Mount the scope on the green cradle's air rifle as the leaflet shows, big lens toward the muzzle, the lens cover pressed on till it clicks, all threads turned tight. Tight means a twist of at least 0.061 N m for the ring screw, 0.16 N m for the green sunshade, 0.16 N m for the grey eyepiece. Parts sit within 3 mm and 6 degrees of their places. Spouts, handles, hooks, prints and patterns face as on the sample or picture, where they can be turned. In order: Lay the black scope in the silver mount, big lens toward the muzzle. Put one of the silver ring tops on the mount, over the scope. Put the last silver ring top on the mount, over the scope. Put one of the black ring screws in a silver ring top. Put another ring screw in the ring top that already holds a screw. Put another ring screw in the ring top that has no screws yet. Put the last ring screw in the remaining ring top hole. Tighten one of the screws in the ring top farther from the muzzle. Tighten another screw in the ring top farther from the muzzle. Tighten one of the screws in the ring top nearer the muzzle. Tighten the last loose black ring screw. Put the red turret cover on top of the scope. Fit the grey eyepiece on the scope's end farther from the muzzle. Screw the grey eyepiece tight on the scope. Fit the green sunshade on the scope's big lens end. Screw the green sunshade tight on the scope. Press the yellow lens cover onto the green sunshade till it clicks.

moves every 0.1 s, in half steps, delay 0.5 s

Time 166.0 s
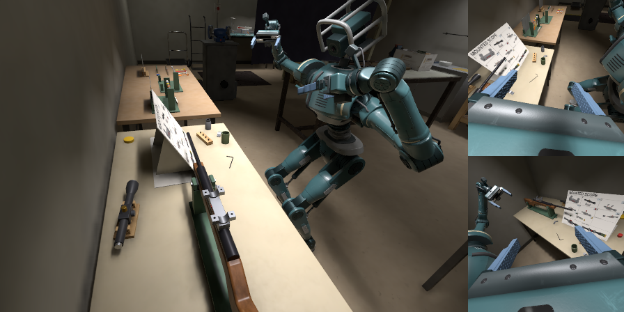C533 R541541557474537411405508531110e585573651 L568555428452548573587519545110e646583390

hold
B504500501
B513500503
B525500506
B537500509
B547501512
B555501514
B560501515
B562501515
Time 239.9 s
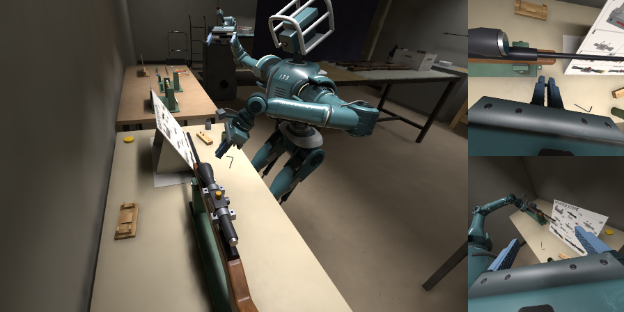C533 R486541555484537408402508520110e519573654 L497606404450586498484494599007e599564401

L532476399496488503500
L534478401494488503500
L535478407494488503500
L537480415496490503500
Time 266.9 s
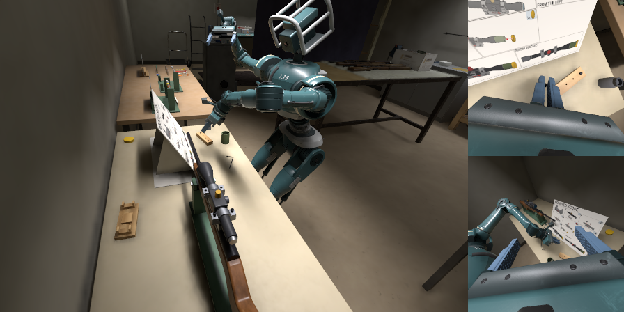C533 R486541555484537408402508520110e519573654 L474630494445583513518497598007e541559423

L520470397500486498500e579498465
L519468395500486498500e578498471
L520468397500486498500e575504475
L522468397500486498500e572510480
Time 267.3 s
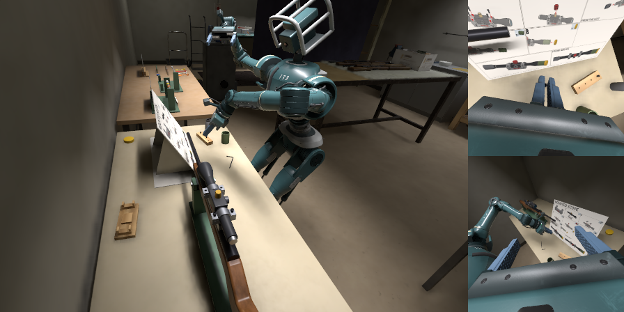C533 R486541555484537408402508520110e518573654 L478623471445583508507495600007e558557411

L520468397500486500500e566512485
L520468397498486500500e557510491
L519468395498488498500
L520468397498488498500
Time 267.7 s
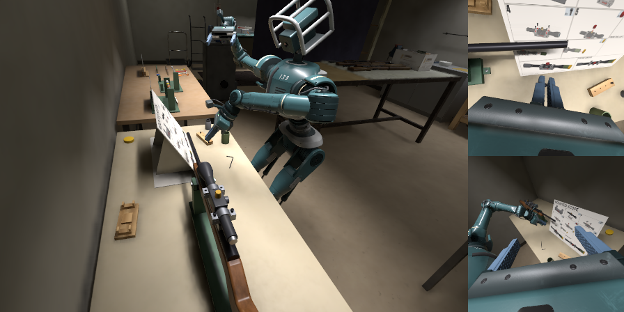C533 R486541555484537408402508520110e519573654 L483616448445583502496495600007e576558404

L520468397498486500500
L519468395498486500500
L521470395498486500500
L520470397498488500500
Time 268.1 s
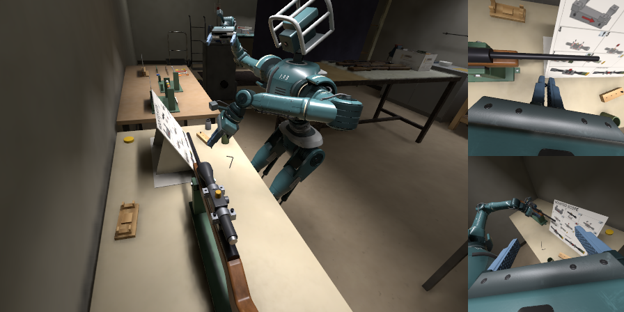C533 R486541555484537408402508520110e519573654 L488609425445584496486495599007e589560401

L520472399496488501500
L518474400496488501500e506494501
L517478406496488501500
L514480415496490501500
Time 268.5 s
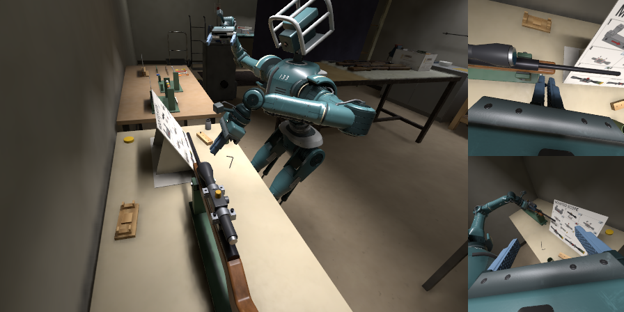C533 R486541555484537408402508520110e519573654 L492602402446584490476496597007e597563401

L511486429498492500500
L507490446498494500500
L506492465498496500500
L503496481498496500500
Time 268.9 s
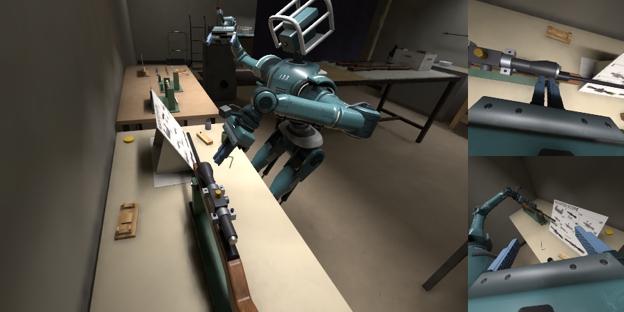C533 R486541555484537408402508520110e519573654 L497596380447583484468498595007e599563401

hold
L500500498
hold
hold
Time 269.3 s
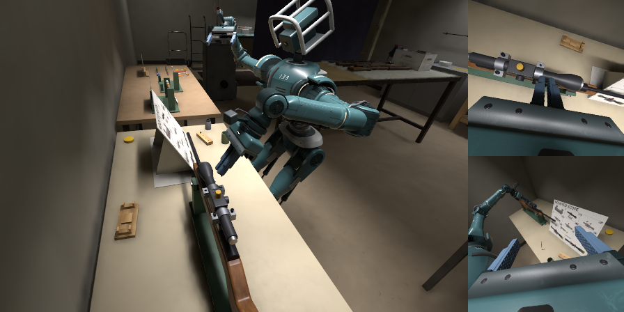C533 R486541555484537408402508520110e519573654 L499593366448583480463499593007e597563401

hold
L493504497
L483508493
L470514489
L461516484
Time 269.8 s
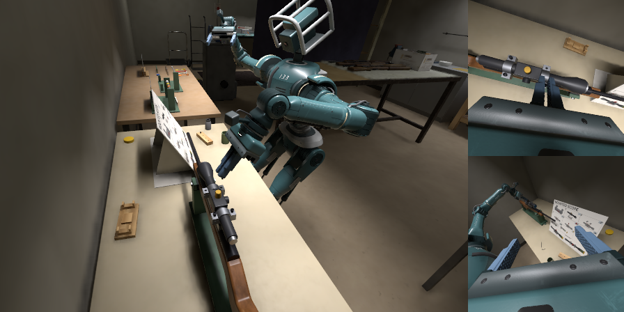C533 R486541555484537408402508520110e519573654 L499592364448583479461500592007e597563401

L461518484498502500500
L467518487
L483514493
L495508497
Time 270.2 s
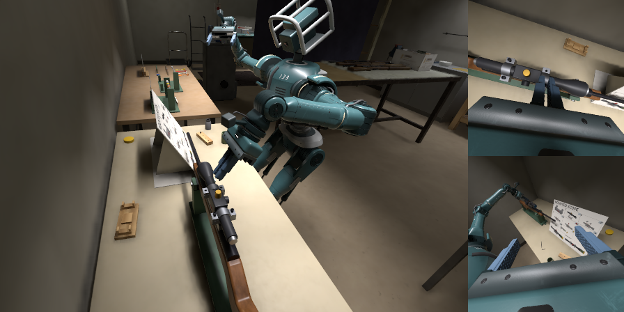C533 R486541555484537408402508520110e519573654 L496594362448583479461500592007e593562401

hold
L500500500
hold
hold
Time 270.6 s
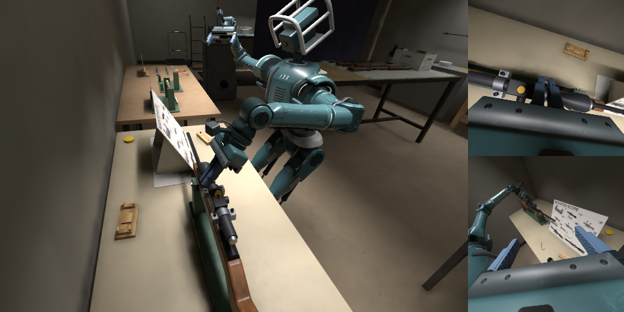C533 R486541555484537408402508520110e519573654 L489598360448583478462500593007e586561402

L500502502
L500504502
L500506500502498500500
L500508500
L500508500500500500500
L500508500
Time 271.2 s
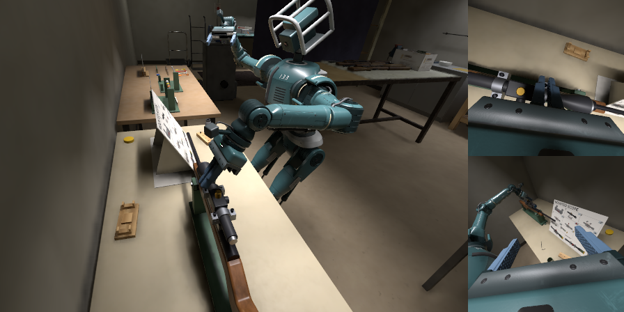C533 R486541555484537408402508520110e519573654 L489598360448583478462501593007e586561402

L500508500
L500508500e502494502
hold
hold
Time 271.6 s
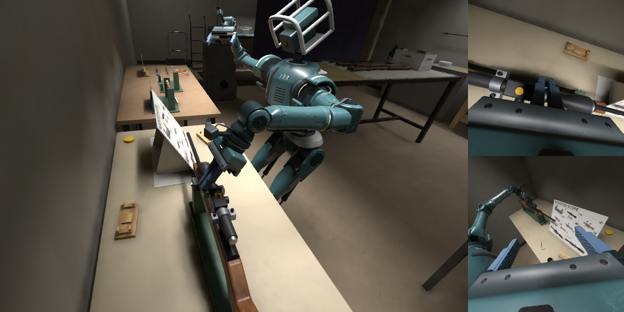C533 R486541555484537408402508520110e519573654 L489600360448583479462500592007e586562401

hold
L500502500500500498510
L500502500500500498507
hold
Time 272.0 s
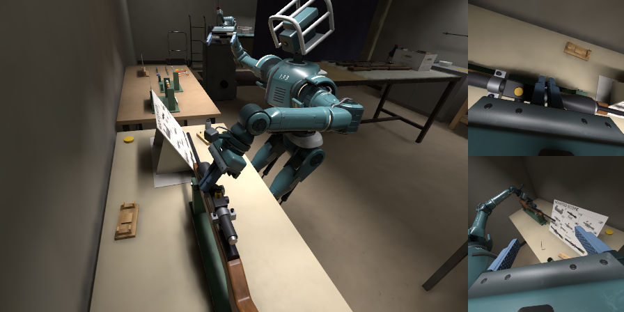C533 R486541555484537408402508520110e519573654 L489601360448582478462500592007e586561402

hold
hold
hold
L502494502
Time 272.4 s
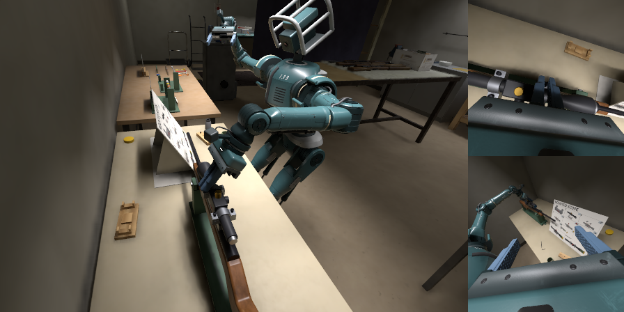C533 R486541555484537408402508520110e519573654 L489601360448583478462501592014e586561402

L505486503
L508474509500500502500
L509468517500502502504
L506470536500508502500
L500480559500514502500
L494494584498518502500
L490508599499520504500
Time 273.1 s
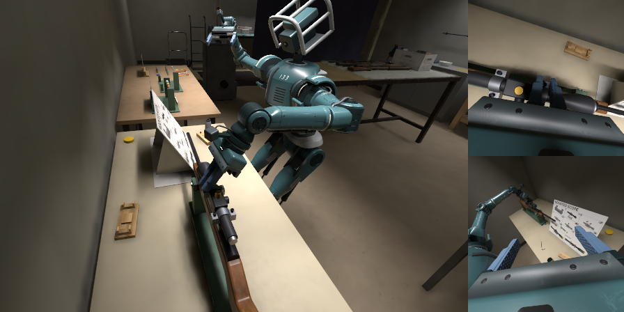C533 R486541555484537408402508520110e519573654 L489599360448583478462500592014e587561402

L489520605499522504500
L489524607498522502500
L490526609498522502500e502502500
L489530607498522502500e500498500
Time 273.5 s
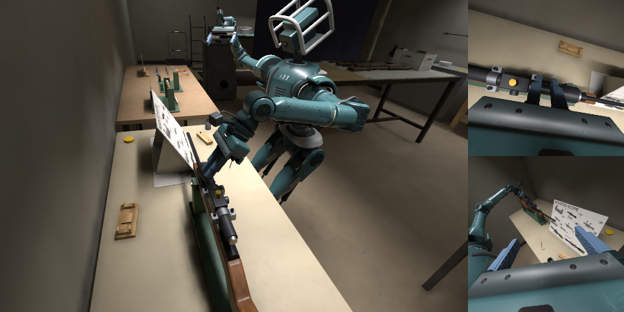C533 R486541555484537408402508520110e519573654 L490594371445582482469500595018e592561401

L489532605500520502500e492500499
L491532605500518502500e484498501
L491534605500518502500e476496502
L491534605500518500500e468492503
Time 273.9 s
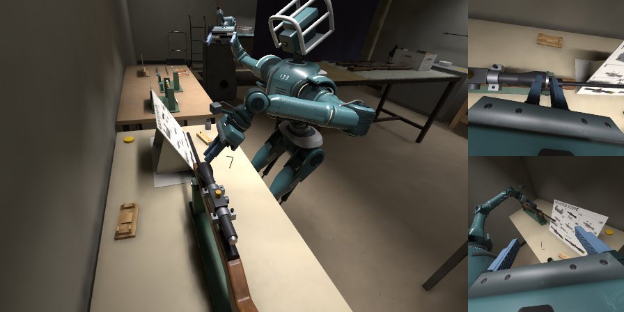C533 R486541555484537408402508520110e519573654 L487598394441580490485501599018e595563401

L491536605500516500500e458490505
L491536605498516500500e452490506
L491538605498514500500e443490509
L491536605500514500500e436490515
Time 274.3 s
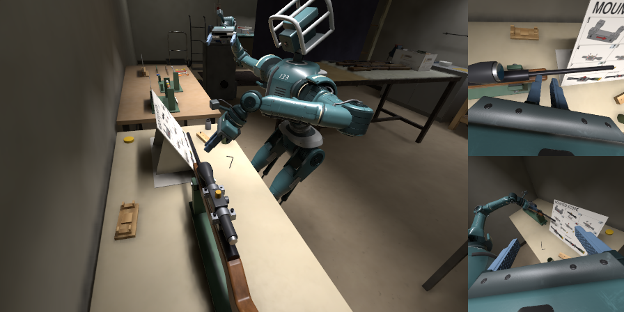C533 R486541555484537408402508520110e519573654 L485605418439579498499502600018e591562401

L491536603500514498500e428490520
L490536601500514498500
L491538603500512500500
L489536603500512500500
